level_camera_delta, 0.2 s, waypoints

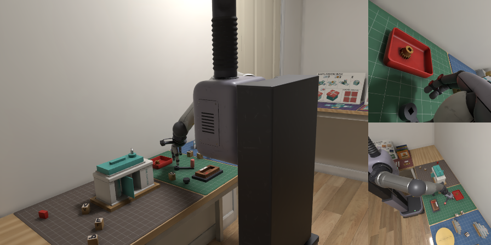R -64 506 1341, 0 100 0, -20 0 98, 49, tips 13 8 105, 20 70 105, 5 70 105, -8 34 55. Base. Camera 552, -1 23 97, 100 5 0

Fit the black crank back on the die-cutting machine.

R499523498500498500487t500507500i500493500m500493500r500500500 B500500500
